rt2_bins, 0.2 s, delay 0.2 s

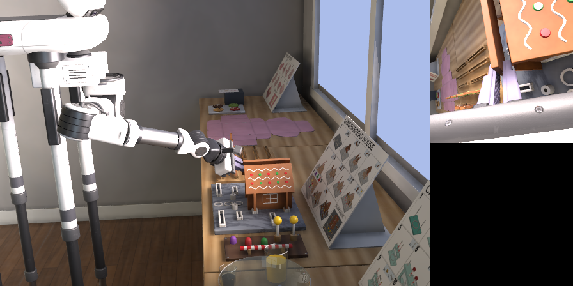R 681 -86 930, 64 54 -54, 2 -72 -70, 6. Base. Camera 589 -1731 1529, 0 95 -30, 100 -1 -4

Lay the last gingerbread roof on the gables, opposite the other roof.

0 129 127 124 128 128 128 254 128 128 128
